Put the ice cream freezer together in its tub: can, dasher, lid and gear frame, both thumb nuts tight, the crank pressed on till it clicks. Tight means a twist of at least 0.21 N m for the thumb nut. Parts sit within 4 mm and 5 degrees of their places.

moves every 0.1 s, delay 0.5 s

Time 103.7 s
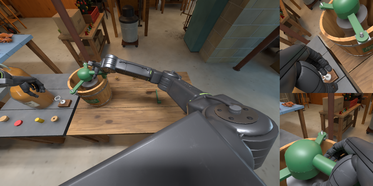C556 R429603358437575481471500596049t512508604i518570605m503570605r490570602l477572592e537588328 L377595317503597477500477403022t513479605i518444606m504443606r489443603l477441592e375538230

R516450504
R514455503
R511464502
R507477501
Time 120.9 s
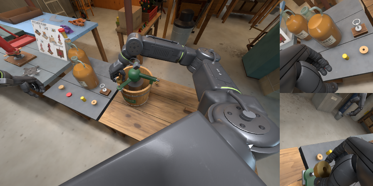C556 R471594336501600498402500481016t512518605i512556605m506538552r491536547l482535543e565565334 L377595317502597477500477403022t513479605i518444606m504443606r489443603l477441592e375538230

hold
R497499500
R493500500500499500500
R493507500
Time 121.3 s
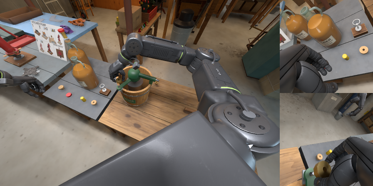C556 R471595336501600498402500481016t512518605i512556605m506538552r491536547l482535543e566565334 L377595317503597477500477403022t513479605i518444606m504443606r489443603l477441592e375538230

R496515499
R499520499
R501518499
R501513499
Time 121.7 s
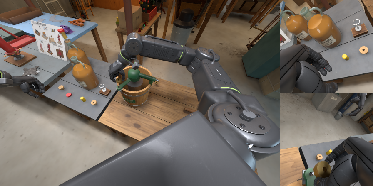C556 R470595336501600498402500481016t512518605i512556605m506538552r491536547l482535543e564565335 L376595317503597477500477403022t513479605i518444606m504443606r489443603l477441592e375538230

R501506499
hold
hold
hold
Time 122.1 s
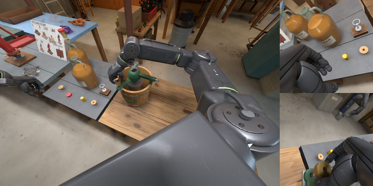C556 R469600336501600498402500480016t512518605i512556605m506538552r491536547l482535543e564567334 L376595317503597477500477403022t513479605i518444606m504443606r489443603l477441592e375538230

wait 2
R501500499
R500502500
R500503500
R500503500501500501500
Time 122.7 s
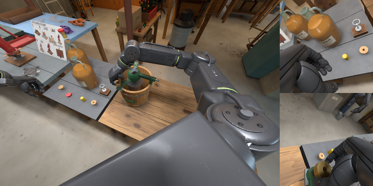C556 R469601336501600498402500480016t512518605i512556605m506538552r491536547l482535543e564568334 L376595317503597477500477403022t513479605i518444606m504443606r489443603l477441592e375538230

R500503500
R500503500
R501503500
R501503499
R501504499
R501504499
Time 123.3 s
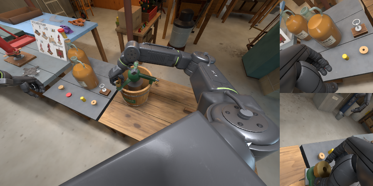C556 R469603336500600499402500480016t512518605i512556605m506538552r491536547l482535543e564569334 L376595317503597477500477403022t513479605i518444606m504443606r489443603l477441592e375538230

R501505499
R501505499
R501504499
hold
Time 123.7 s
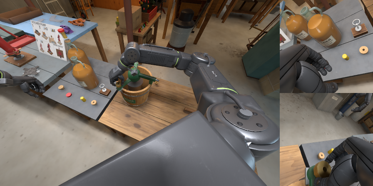C556 R468604336500600499402500480016t512518605i512556605m506538552r491536547l482535543e564569334 L376595317503597477500477403022t513479605i518444606m504443606r489443603l477441592e375538230

hold
Rt501512498i502489497
Rt500500499i500500499m500500501r500500501l500500501
Rt500495500i500505500m500500502r500499502
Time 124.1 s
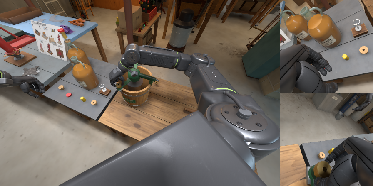C556 R468606336500600499402500480016t512518604i512556605m506538552r491536547l482535543e564570334 L376595317503597477500477403022t513479605i518444606m504443606r489443603l477441592e375538230

Rt496496500i504504500m500500503r500499502l500499502
Rt490499500i509501500r500500502
Rt486504500i513496500m500500502l501499502
Rt487506500i512494500r500500501
Rt495508500i506492500r500500501
Rt503511500i498490499m500500501
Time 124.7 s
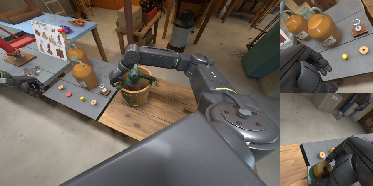C556 R468606336500600499402500480020t512515604i513559605m505538554r491535548l481535544e564570334 L376595317503597477500477403022t513479605i518444606m504443606r489443603l477441592e375538230

Rt509514500i493487497r500500501l500500501
Rt511509500i493488497
Ri494489496
Rt511508499i494489496m500500501
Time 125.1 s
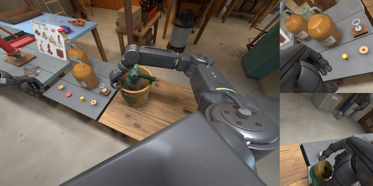C556 R468606336500600499402500480016t497518605i527555605m505538556r491535550l482534546e564570334 L376595317503597477500477403022t513479605i518444606m504443606r489443603l477441592e375538230

Rt511508498i493489495
Rt511509498i492490495
Rt512510497
Rt511511497i494489496
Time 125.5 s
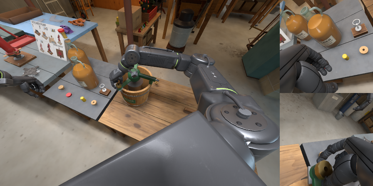C556 R468606336500600499402500480008t500524605i526551606m505538557r491535551l482534547e564570334 L376595317503597477500477403022t513479605i518444606m504443606r489443603l477441592e375538230

Rt510512497i495488496
Rt509513497
Rt503499500i497501500
Rt501497500i499503500
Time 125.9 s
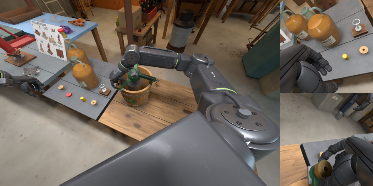C556 R468606336500600499402500480013t504521605i520554605m505538558r491535551l482534547e564570333 L376595317503597477500477403022t513479605i518444606m504443606r489443603l477441592e375538230

Rt500495500i499505500
Rt499496500i502504500r500500501
Rt493499500i507501500
Rt488503500i512497500
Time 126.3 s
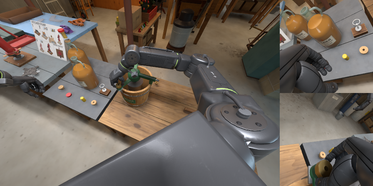C556 R468606336500600499402500480015t512519605i513555605m505538558r491535551l482534547e564570333 L376595317503597477500477403022t513479605i518444606m504443606r489443603l477441592e375538230

Rt486506500i513494500
Rt491507500i508493500
Rt500510500i501491499
Rt507513499i494488497
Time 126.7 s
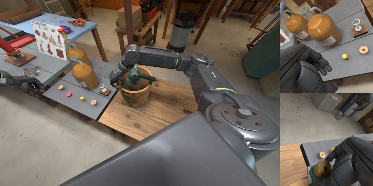C556 R468606336500600499402500480023t511514605i514560605m505538558r491535552l482534547e564570334 L376595317503597477500477403022t513479605i518444606m504443606r489443603l477441592e375538230

Rt510514499i493486496
Rt511509499i494489496
Rt511508499i494489496
R501499499i493489496
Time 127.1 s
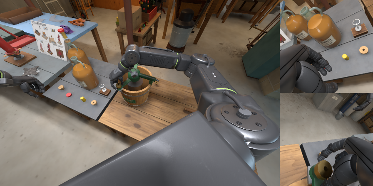C556 R468606336500600499402500480014t497519605i528554606m505538558r491535552l482534547e564570333 L376595317503597477500477403022t513479605i518444606m504443606r489443603l477441592e375538230

Rt511509498i492489496
Rt511510498i492489496
Rt512511497
Rt511512497i495489496
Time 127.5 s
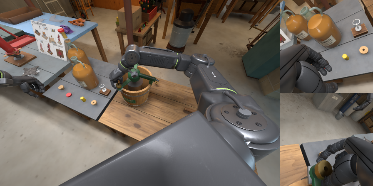C556 R468606336500600499402500480009t501524605i526552605m505538558r491535552l482534547e564570333 L376595317503597477500477403022t513479605i518444606m504443606r489443603l477441592e375538230

Rt510513497
Ri498488496
Rt503498500i498502500
Rt502495500i499505500
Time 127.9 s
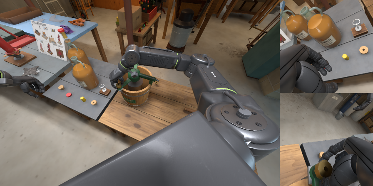C556 R468606336500600499402500480013t505520605i519554606m505538558r491535552l482534547e564570333 L376595317503597477500477403022t513479605i518444606m504443606r489443603l477441592e375538230

Rt501495500i500505500
Rt496497499i504503499
Rt490501500i510499500
Rt486505500i513495500
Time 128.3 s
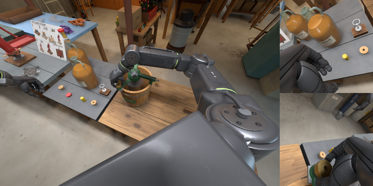C556 R468606336500600499402500480015t511519605i514555606m505538558r491535552l482534547e564570333 L376595317503597477500477403022t513479605i518444606m504443606r489443603l477441592e375538229

Rt488507500i511494500
Rt496509500i504492499
Rt505512500i497489498
Rt510514499i493486496
